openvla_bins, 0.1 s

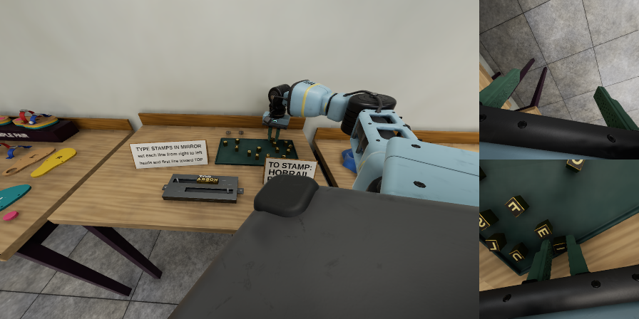R 161 -102 772, 0 75 67, -92 -26 30, 22. L -417 194 9, 0 75 66, -61 52 -60, 110. Base. Head -52 41. Camera 465, 0 -75 -66

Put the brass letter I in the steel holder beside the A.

129 128 128 128 128 128 0 128 128 128 128 128 128 255 128 128 128 128 128
